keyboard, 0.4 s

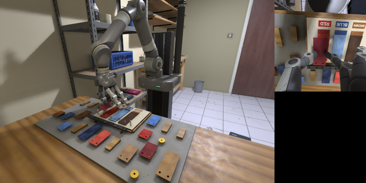R -178 315 679, 1 100 3, 85 1 -53, 22, tips 0 -22 176, 30 118 163, 0 24 179, -30 121 160. Base. Camera 408, -1 35 94, 100 3 0

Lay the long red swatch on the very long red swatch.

> d8 f12 s12 x15 ring 0 -2 3
